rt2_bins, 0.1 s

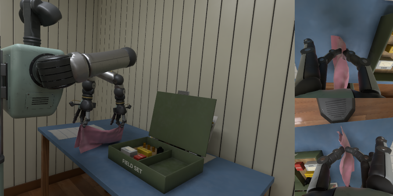R 341 80 968, -10 0 -100, 3 100 0, 0, tips 0 -5 145, 23 85 142, 0 10 145, -23 78 145. L 608 73 929, 11 -1 -99, -2 -100 1, 0, tips 0 5 145, 23 -84 143, 0 -11 146, -23 -87 141. Base. Camera -175 -929 1266, 71 70 -11, 70 -71 7

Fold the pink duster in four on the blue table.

0 128 128 128 128 128 128 255 128 128 128 128 128 128 128 128 128 128 128 128 128 128 128 128 128 128 255 128 128 128 128 128 128 128 128 128 128 128 128 128 128 128
